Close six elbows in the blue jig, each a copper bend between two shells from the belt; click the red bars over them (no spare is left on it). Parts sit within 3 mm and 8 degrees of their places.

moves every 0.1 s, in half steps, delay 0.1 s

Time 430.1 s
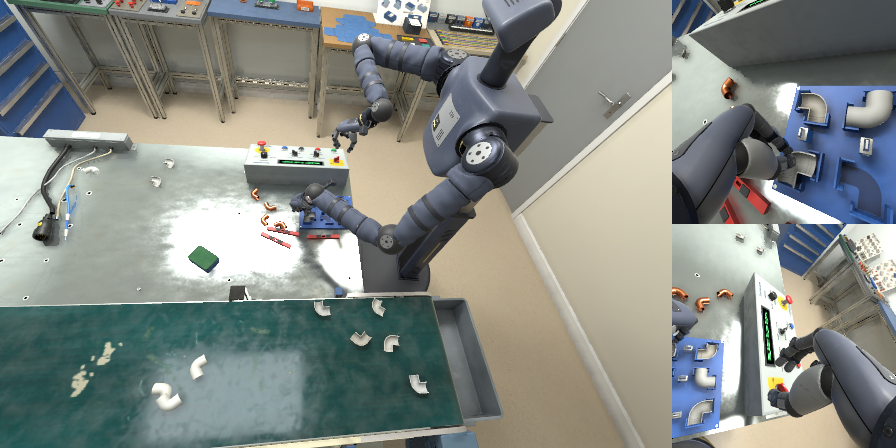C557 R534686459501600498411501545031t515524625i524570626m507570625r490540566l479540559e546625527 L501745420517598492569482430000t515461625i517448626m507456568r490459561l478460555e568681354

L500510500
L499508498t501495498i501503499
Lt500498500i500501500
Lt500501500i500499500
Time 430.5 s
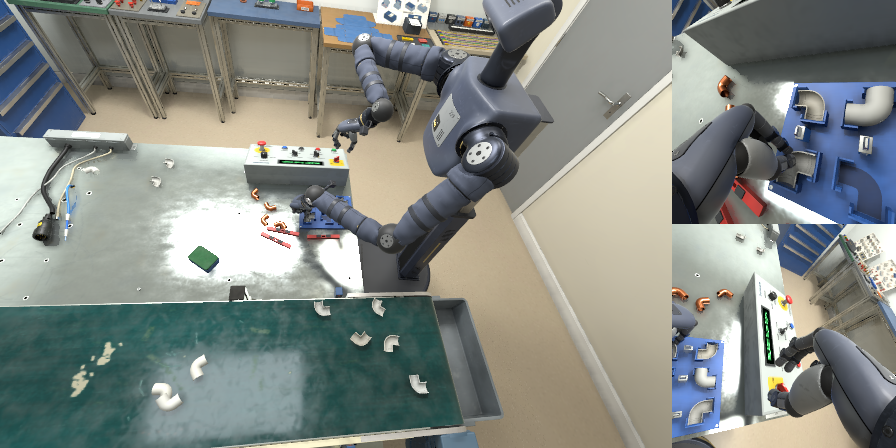C557 R534686459501600498411501545031t515524625i524570626m507570625r490540566l479540559e546625527 L501747420517598492569482430000t515461625i517447626m507456568r490459561l478460555e568681355

L500500500t500502500i500498500
Lt500504500i500497500
Lt500505500i499496500
Lt500505500i499493500m500500503r500500502l500500502
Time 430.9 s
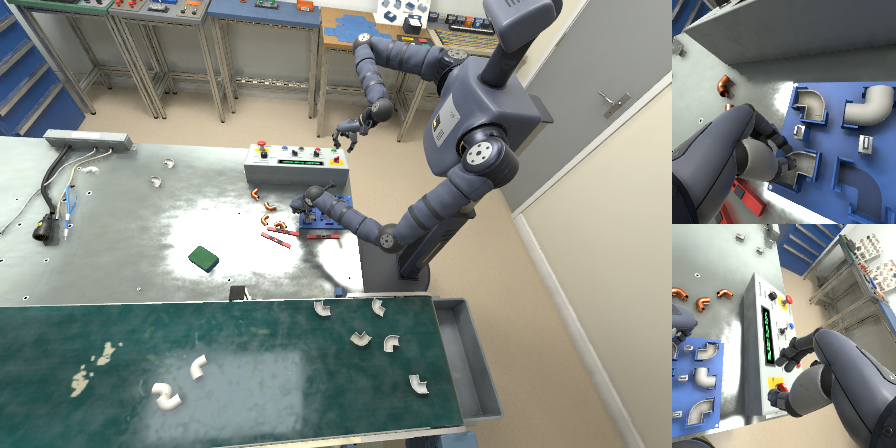C557 R534686459500600498411501545031t515524625i524570626m507570625r490540566l479540559e546625527 L501747420517598492569482430000t515464625i517444626m507456568r490459561l478460555e568681355

Lm500500504l500501503
Lt500501499i499497499m500501503
Lm499500502r500500502l501501502
L502494499m499500502
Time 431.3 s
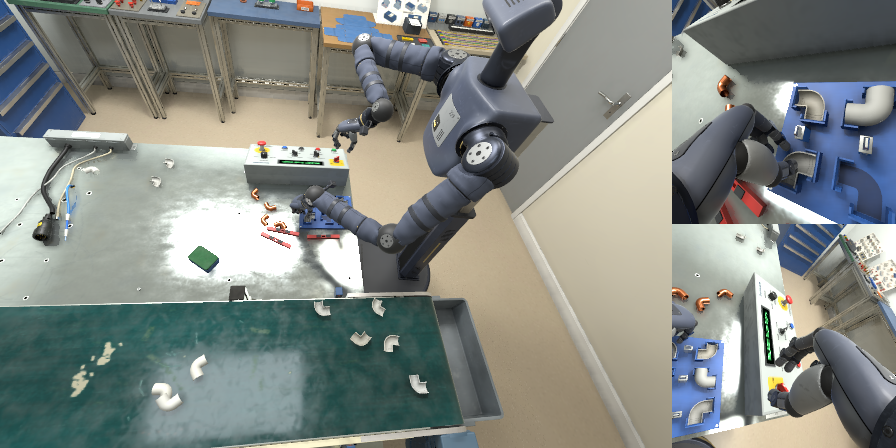C557 R534686459500600498411501545031t515524625i524570626m507570625r490540566l479540559e546625527 L501747420517598492569482430004t515467625i516439625m507457572r490459563l478461558e568681355

L501472497500498500500r500500502l500500501
L503444492500496500500m500500501l500500501
L509412479500486500500r500501501
L518390465497476499500
